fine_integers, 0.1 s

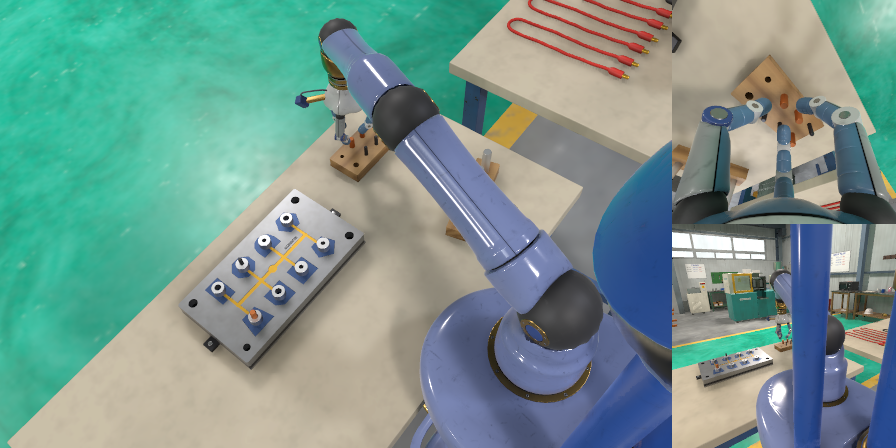R 634 -219 930, 0 0 -100, 35 -94 0, 34, tips 0 -25 146, 21 12 147, -22 12 147. Base. Camera -5 428 1965, 41 -36 -84, -76 -64 -10
63394,-21854,92994,-30896,-5577,11,3364,0,-2480,14631,2130,1235,14696,-2181,1231,14676,0,0,0

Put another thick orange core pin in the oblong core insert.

63454,-21815,93004,-30896,-5622,44,3370,0,-2539,14638,2176,1261,14703,-2183,1244,14683,1,-1,0
